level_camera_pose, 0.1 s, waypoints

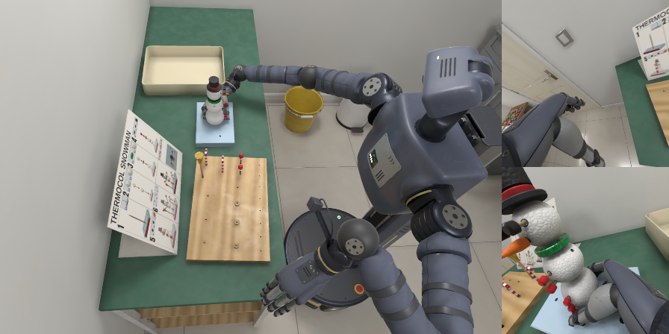R -67 1038 920, 5 52 -85, -100 0 -6, 78, tips 15 1 126, 24 99 126, 6 91 125, -10 40 64, -21 39 57. L 138 741 170, 0 100 0, 88 0 48, 96, tips 15 12 123, 21 -106 124, 4 -106 125, -13 -107 122, -28 -104 102. Base. Camera 1090, 6 84 54, 100 -7 0
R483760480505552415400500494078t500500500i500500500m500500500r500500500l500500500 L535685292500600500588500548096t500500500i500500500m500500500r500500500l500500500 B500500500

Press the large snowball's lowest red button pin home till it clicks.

R483760480504552415400500495059t501531499i499482502m500484498r500500498l500500499
